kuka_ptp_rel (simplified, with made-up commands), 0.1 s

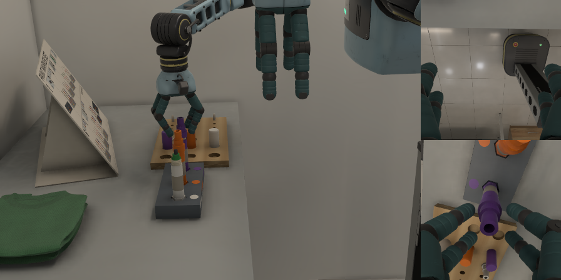R joints 76 38 -92 97 -102 81 -137, 469 -137 129, -1 0 -100, 96 29 -1, 33, tips 19 -24 131, 19 25 131, -19 25 131, -19 -24 131. L joints 114 97 -83 132 -70 115 -51, 292 361 377, 0 0 -100, 0 -100 0, 112, tips 19 66 131, 19 -66 131, -19 -66 131, -19 66 131. Torso joints 791. Base. Camera 362 1048 560, 3 -93 -37, -100 -2 -4

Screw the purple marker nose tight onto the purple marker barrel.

R: GRIP(20.1)
R: SET_thumb({thumb_x 0.0, thumb_y 5.9, thumb_z 0.0})
R: SET_index({index_x 0.0, index_y -5.3, index_z 0.0})
R: SET_middle({middle_x 0.0, middle_y -6.0, middle_z 0.0})
R: SET_ring({ring_x 0.0, ring_y 6.1, ring_z 0.0})
